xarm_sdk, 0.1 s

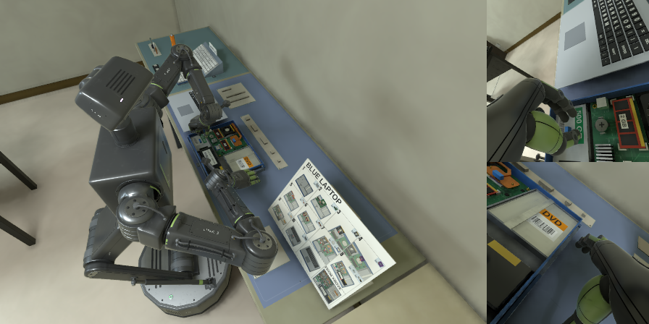R 333 27 828, -4 16 -99, 90 43 3, 96, tips 15 -34 109, 21 126 110, 4 127 111, -13 128 107, -30 123 86. L 227 326 867, -1 -1 -100, 61 -80 0, 17, tips 15 -31 125, 23 -63 125, 6 -63 126, -10 -40 66, -21 -39 59. Base. Camera 253 -591 1737, 11 63 -77, 98 -20 -2
right.set_servo_cartesian([332.7, 27.4, 828.4, 178.0, -9.6, 115.9])
right.set_gripper_position(850)
right.move_thumb(14.8, -33.6, 108.6)
right.move_index(21.4, 126.4, 109.9)
right.move_middle(3.6, 127.1, 111.4)
right.move_ring(-12.6, 127.9, 106.9)
right.move_little(-29.9, 122.8, 86.2)
left.set_servo_cartesian([226.6, 326.1, 866.9, 180.0, 0.6, 37.3])
left.set_gripper_position(152)
left.move_thumb(14.9, -30.7, 124.7)
left.move_index(23.2, -62.6, 125.5)
left.move_middle(6.3, -63.1, 125.5)
left.move_ring(-10.2, -40.2, 66.0)
left.move_little(-21.3, -39.0, 59.4)
base.move(0.0, 0.0, 0.0)

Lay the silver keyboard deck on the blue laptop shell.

right.set_servo_cartesian([332.9, 27.6, 828.1, 178.1, -9.6, 115.8])
right.move_thumb(14.6, -33.6, 108.2)
right.move_index(22.0, 126.5, 109.8)
right.move_middle(3.7, 127.2, 110.8)
right.move_ring(-12.6, 128.7, 106.9)
right.move_little(-29.9, 123.1, 86.3)
left.set_servo_cartesian([226.8, 326.0, 867.1, 180.0, 0.5, 37.4])
left.set_gripper_position(158)
left.move_thumb(14.8, -30.9, 125.0)
left.move_index(23.2, -62.7, 125.5)
left.move_middle(6.3, -62.7, 124.9)
left.move_ring(-10.3, -40.2, 66.1)
left.move_little(-20.5, -39.1, 59.7)
